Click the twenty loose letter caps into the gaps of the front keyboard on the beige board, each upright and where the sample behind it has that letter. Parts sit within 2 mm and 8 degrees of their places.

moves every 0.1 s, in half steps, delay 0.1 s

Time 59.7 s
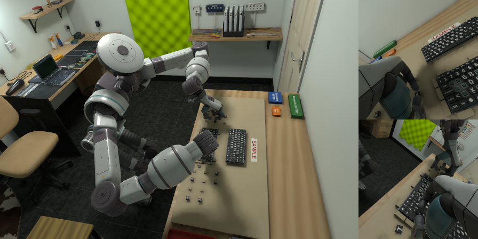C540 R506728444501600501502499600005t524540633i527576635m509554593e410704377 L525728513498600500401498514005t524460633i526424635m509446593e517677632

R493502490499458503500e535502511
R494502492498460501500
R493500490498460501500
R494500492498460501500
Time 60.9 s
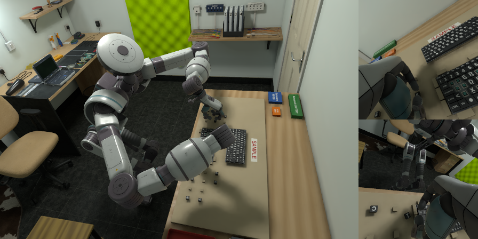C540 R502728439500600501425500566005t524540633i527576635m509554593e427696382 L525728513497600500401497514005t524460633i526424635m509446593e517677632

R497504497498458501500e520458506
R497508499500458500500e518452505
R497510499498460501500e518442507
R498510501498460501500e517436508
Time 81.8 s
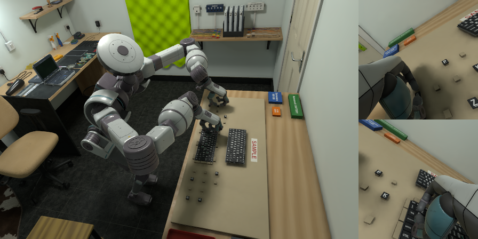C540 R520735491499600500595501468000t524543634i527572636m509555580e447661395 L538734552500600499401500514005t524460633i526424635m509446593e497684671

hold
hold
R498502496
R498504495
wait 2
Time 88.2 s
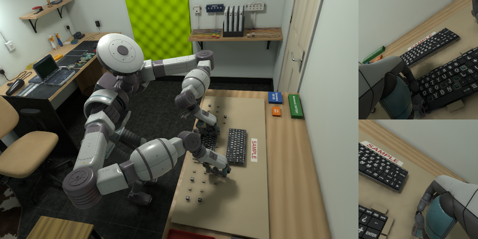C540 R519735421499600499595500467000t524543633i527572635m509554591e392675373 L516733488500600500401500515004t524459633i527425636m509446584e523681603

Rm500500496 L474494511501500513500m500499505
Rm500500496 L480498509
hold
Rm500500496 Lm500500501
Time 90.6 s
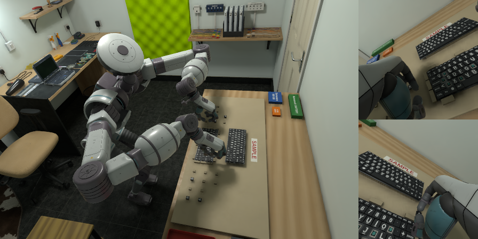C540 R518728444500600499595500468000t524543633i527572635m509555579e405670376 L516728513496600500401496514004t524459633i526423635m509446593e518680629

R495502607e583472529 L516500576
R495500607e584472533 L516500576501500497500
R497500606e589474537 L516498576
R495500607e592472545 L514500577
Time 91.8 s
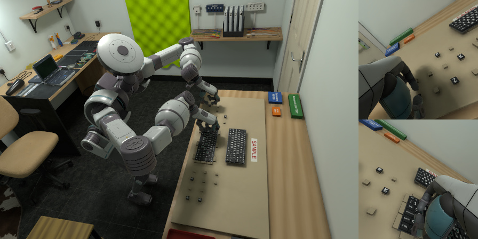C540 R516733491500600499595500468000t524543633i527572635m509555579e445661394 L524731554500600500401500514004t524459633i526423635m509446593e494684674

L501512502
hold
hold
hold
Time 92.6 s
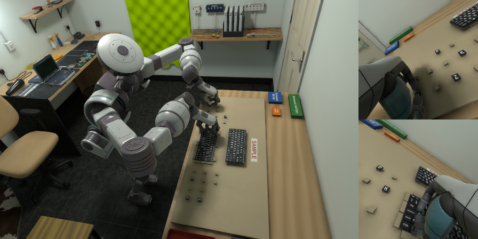C540 R515735490500600499595500468000t524543633i527572635m509555579e445662394 L525734555500600500401500514004t524459633i526423635m509446593e494685675

hold
hold
Rt500502499i500498499 L500500500500498500500t500497500i501504500
Rt500501500i500499500 Lt500495500i501505500
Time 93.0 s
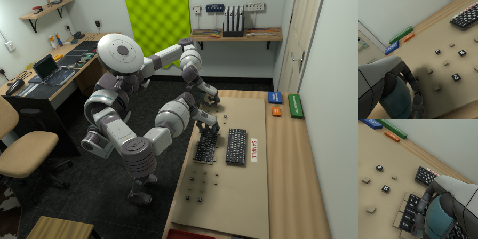C540 R515735490500600499595500468000t524543633i527572635m509555579e445662394 L525734555500600500401500514004t524459633i526423635m509446593e494685675

Rt500499500i500501500 Li501505500
Lt500496500i500505500
Rt500498500i500502500 Lt500500499i500502499
R500500500501498502500t500498500i500503500m500499505 Lt500498498i500504498m500500497
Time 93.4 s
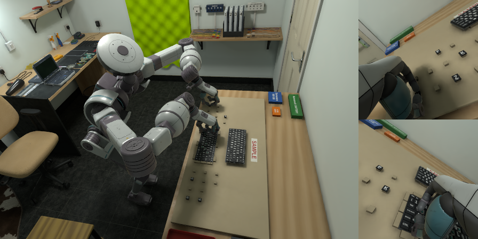C540 R515735490500600499595500468002t524542633i527573635m509555579e445662394 L525733555500600500401500513000t524456634i527427637m509446593e494685674

R498494501m500499508 Lt501497497i501504497m500501496
R494486501502500504500m500499509 Lt501495498i501505498
R483486501503500507500i499501500m500500508 Lm500500496
R474494501503500512500 Lm500500496
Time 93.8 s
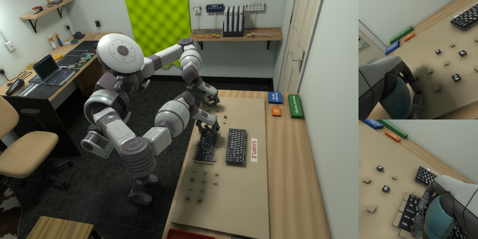C540 R514733490498600500595502469004t524540633i527576635m509554588e444661393 L525734555500600500401500513000t524457633i527428636m509447589e494685674

R478498501m500501503 Lm500500496
Rm500501502 Lm500500496
hold
Lm500500496
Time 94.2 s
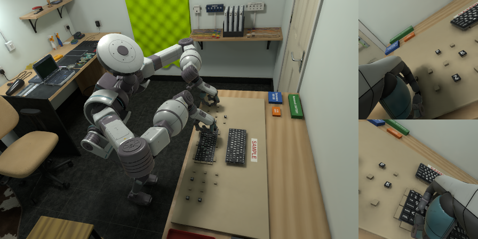C540 R511733491493600501595507469005t524540633i526576635m509554592e443661393 L525734555500600500401500513000t524457634i527428636m509446584e494685674

hold
R500506500
R499514498 Lm500499498
R499522498e503506501
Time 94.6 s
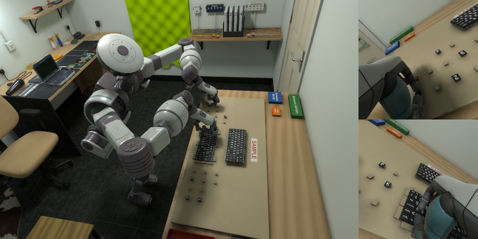C540 R511734491493600501595507469005t524540633i526576635m509555593e443662393 L525734555500600500401500513000t524457634i527428636m509446580e494685674

R502524499e501504497
R500522500 L499496498m500499499e501492497
R498518501501500502500 L501486497e502490499
R497508499i499502503 L501476487e510482487
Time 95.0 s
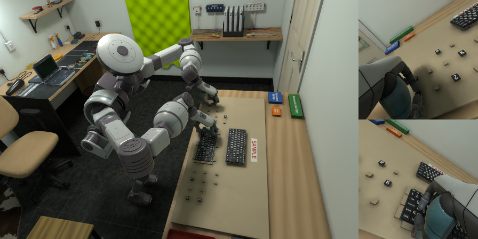C540 R511736490494600501595506468004t524540633i527575633m509555593e443662393 L524733555500600500401500513000t524457634i527428636m509445579e494685674

R497496499t500500501i499503504 L496476471e524488474
R494478487 L492478451e539484450
R490460467500500500500 L487490436e550490434
R482458440 L485496426e554492424
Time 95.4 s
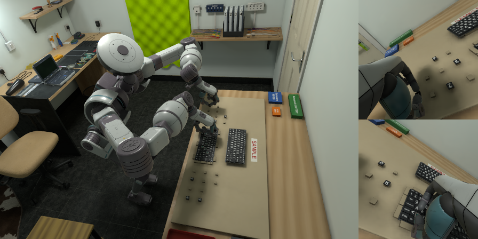C540 R511733489493600501595507469005t524540634i526577637m509555593e442661392 L523729548500600500401500513000t524457634i527428636m509445579e498682669

R476474415499500498500i500499499 L482498425e551492423
R471492399 L484498424500502500500
R470500393 L484500424
R470502393499500498500 L486500423
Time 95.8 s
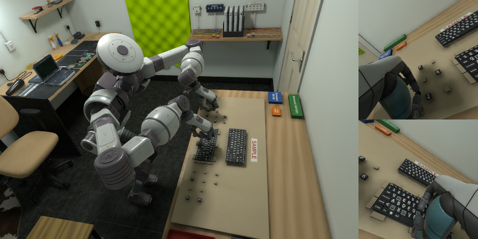C540 R506728472495600501595506468005t524540634i526577636m509555593e424662383 L520728533500600500401500514000t524457634i527428636m509445579e508680654

R470500393e378538462 L485500426e538496418
R470500393e380534470 L485500426e534490417
R471498395499502498500e381536478 L483500427e529494413
R470500393e383542484 L485500426e527494416
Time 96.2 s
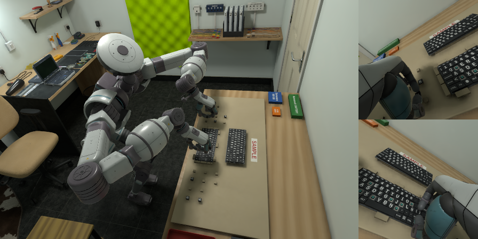C540 R500728451495600501595505469005t524540634i526577636m509555593e399670375 L517728518500600500401500514000t524457634i527428636m509445579e516680637

R470500393499500498500 L484502424
R470502393497500499500 L487500425
R469502394 L485500426
R469500396499502498500 L485500426499502498500e513494420
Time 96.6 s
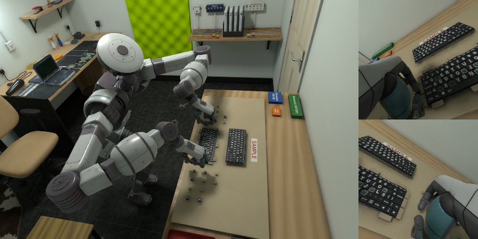C540 R493728427497600500595503468005t524540634i526577636m509555593e372681373 L514728501500600500401500514000t524457634i527428636m509445579e521679615

R470498393 L484500424e510492419
R470500393498500496500 L485500426e507492421
R470500393 L485500426e503492418
R472504401 L485500426e498462422
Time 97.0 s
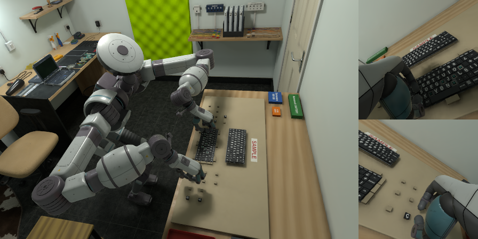C540 R488728408498600500595502468005t524540634i526577636m509555593e358686374 L511728488500600500401501515000t524457634i527428636m509445579e523678603

R476512415499500498500 L485500426e496456425
R482520438 L486502429e494476426
R488526464 L487510436e495502434
R497526484 L491518449e497512449
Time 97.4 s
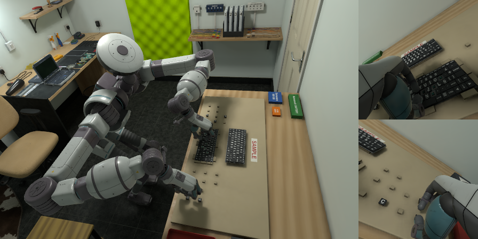C540 R484731393499600500595501468005t524540634i526577636m509555593e347691377 L508729473501600500401501515000t524457634i527428636m509445579e522672587

R499520494e495496502 L494520467e499508472
R499514498 L496520486
R501506502 L498512495
L498510501
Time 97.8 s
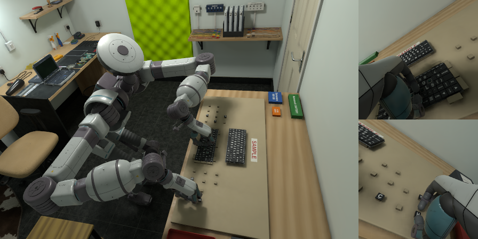C540 R483735391499600500595501468005t524540634i526577636m509555593e346691378 L507733467501600500401501515000t524457634i527428636m509445579e521674579

L500506500
hold
hold
hold
R500500500499502498500t500504500i501496500 Lt500497499i500502499
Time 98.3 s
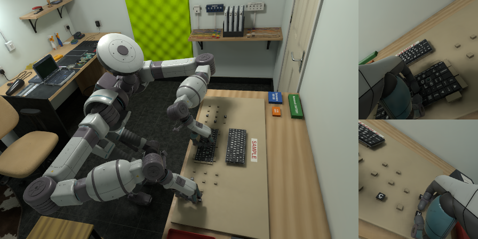C540 R483735391499600500595501468005t524540634i526577636m509555593e346691378 L507733467501600499401501515000t524457634i527428636m509445579e521675579

Rt500505500i501494500 L500500500501500502500t500501500i500501500
Li500499500
Rt500504500i501494500
Rt500501498i500498498 Lt500501500i500498500m500500501
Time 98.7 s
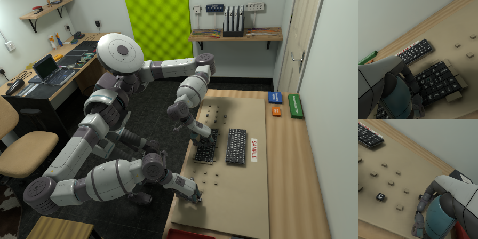C540 R484735391500600499595500467000t524543634i527572637m509555593e345691378 L507733467500600500401500515001t524458634i527428636m509445579e521675579

Rt500503497i500496497m500500497 Lt500503500i499496500m500501507
Rm500499496 L498494501499500503500t500502499m500502509
Rt501505498i501495498 L495488504500500504500i500497499m500502509
Rm500500496 L484488509501500508500i500499499m500500507
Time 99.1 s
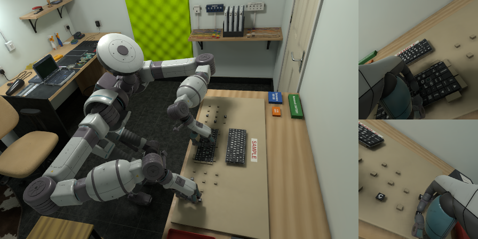C540 R484735391500600499595500467000t524543633i527572636m509554590e345691378 L506733467499600499401499515004t524460633i526424636m509446586e522675579

Rm500500496 L475494513502500510500m500499505
L478498510501500508500
Rm500500496 Lm500499502
hold
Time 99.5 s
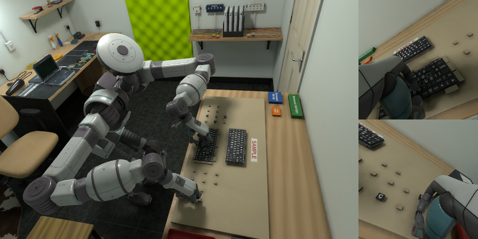C540 R484735391500600499595500467000t524543634i527572636m509554586e345691378 L502731469494600500401494515005t524460633i526424635m509446592e522676580

Rm500500496
hold
Rm500500497 L500506500
L500514500
